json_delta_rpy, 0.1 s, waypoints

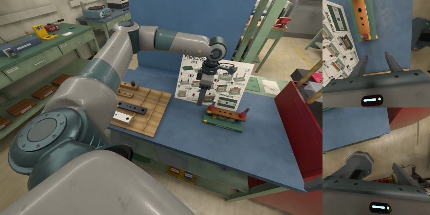R 439 -283 233, 0 0 -100, 0 -100 0, 128. L 602 213 177, 1 -1 -100, -93 -37 -1, 66. Base. Head 42 48. Camera 114 52 639, 49 45 -75, 67 -74 0

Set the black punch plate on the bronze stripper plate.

{"right": {"position": {"x": 0.2, "y": 0.0, "z": 0.2}, "rotation": {"roll": -0.1, "pitch": -0.1, "yaw": 0.0}}, "left": {"position": {"x": -46.2, "y": 69.1, "z": -14.0}, "rotation": {"roll": 0.6, "pitch": 0.6, "yaw": 0.6}}, "base": {"forward": -0.1, "left": 0.1, "turn_left": 0.0}}
